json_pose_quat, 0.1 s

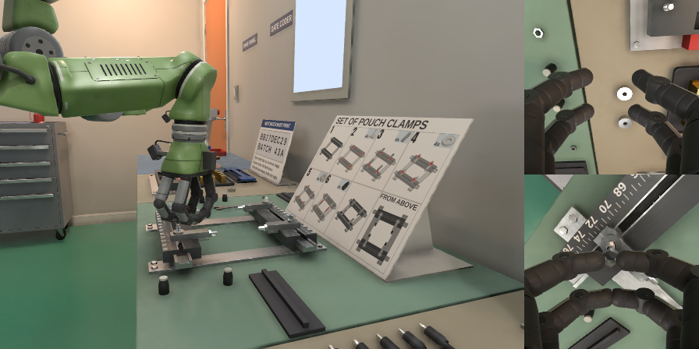R 340 -100 73, -5 0 -100, 71 70 -3, 8, tips 18 -12 130, 18 11 130, -18 6 130, -18 -6 130. L 428 413 129, 0 0 -100, 9 100 0, 33, tips 18 25 147, 18 -24 147, -18 -24 146, -18 25 147. Base. Camera 261 -716 273, 33 93 -18, 94 -34 1
{"right": {"position": [0.340, -0.100, 0.073], "rotation": [0.021, -0.386, -0.922, 0.010], "gripper": 0.008, "thumb": [0.018, -0.012, 0.130], "index": [0.018, 0.011, 0.130], "middle": [-0.018, 0.006, 0.130], "ring": [-0.018, -0.006, 0.130]}, "left": {"position": [0.428, 0.413, 0.129], "rotation": [0.000, 0.045, 0.999, -0.002], "gripper": 0.033, "thumb": [0.018, 0.025, 0.147], "index": [0.018, -0.024, 0.147], "middle": [-0.018, -0.024, 0.146], "ring": [-0.018, 0.025, 0.147]}, "base": [0.000, 0.000, 0.000]}

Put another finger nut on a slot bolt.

{"right": {"position": [0.337, -0.096, 0.072], "rotation": [0.033, -0.386, -0.922, 0.015], "gripper": 0.000, "thumb": [0.018, -0.009, 0.128], "index": [0.018, 0.007, 0.128], "middle": [-0.018, 0.001, 0.128], "ring": [-0.018, -0.001, 0.127]}, "left": {"position": [0.428, 0.413, 0.128], "gripper": 0.034, "index": [0.018, -0.025, 0.147], "middle": [-0.018, -0.024, 0.147], "ring": [-0.018, 0.024, 0.147]}}
